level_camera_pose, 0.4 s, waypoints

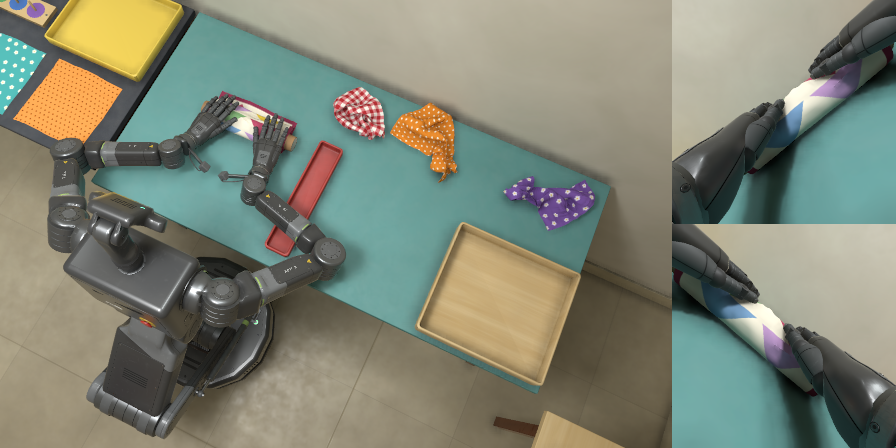R -205 1635 732, 12 85 51, 19 -52 83, 30, tips 55 104 75, 26 144 97, 4 153 102, -18 145 97, -39 120 88. L -354 1635 802, 31 85 42, -52 52 -68, 29, tips 56 -104 74, 27 -143 97, 4 -153 102, -18 -145 98, -40 -122 85. Base. Camera 1626, 1 96 28, 100 -1 0
R449909433512585551519448583030t500500500i500500500m500500500r500500500l500500500 L411909451531585542448552432029t500500500i500500500m500500500r500500500l500500500 B500500500

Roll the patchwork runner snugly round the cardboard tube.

R447909430511586550519449584030t499500500l499502496 L410909447530586541449551431030t500500501r500501501l500500501
